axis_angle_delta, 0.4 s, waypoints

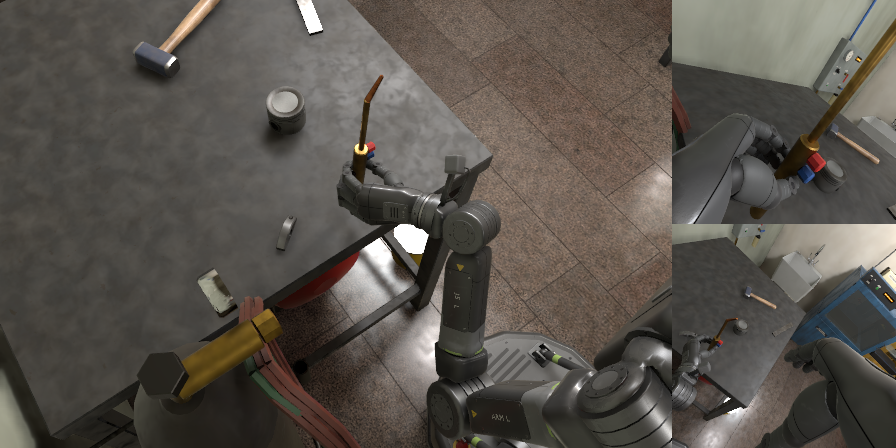R 303 21 1539, 0 0 -100, 100 0 0, 96, tips 15 -12 123, 21 106 124, 4 106 125, -13 107 122, -28 104 102. L 532 166 1122, 83 -35 -43, -41 -91 -7, 16, tips 16 -35 125, 23 -67 124, 3 -65 123, -12 -79 121, -28 -85 109. Camera 150 552 2019, 33 -28 -90, -66 -75 -1

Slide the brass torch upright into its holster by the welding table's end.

right position: -0.1 0.1 0.0; rotation: 0.24 -0.97 0.02 0.1
left position: -5.2 7.9 0.3; rotation: -0.02 -0.02 1.00 16.8; gripper: 0.1; thumb: 0.3 -2.6 -1.0; index: -0.1 1.2 -0.4; middle: 0.2 1.1 -0.4; ring: 0.0 0.0 0.0
